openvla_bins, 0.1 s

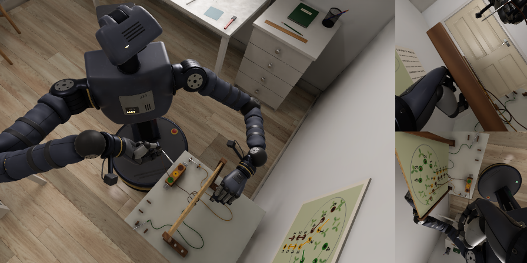R -111 56 751, 90 -23 37, -20 54 82, 0, tips 17 37 107, 19 51 109, 6 44 65, -10 42 58, -22 41 53. L 52 236 828, -62 72 30, 33 -11 94, 8, tips 18 -31 106, 18 -64 108, 7 -44 74, -10 -40 66, -21 -39 60. Base. Camera 1791, 9 -44 -89

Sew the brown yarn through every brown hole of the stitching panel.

136 137 143 130 125 133 0 128 128 128 128 128 128 128 128 128 128 128 128 128 128 128 128 128 128 128 128 128 20 128 128 128 128 128 128 128 128 128 128 128 128 128 128 128 128 128 128
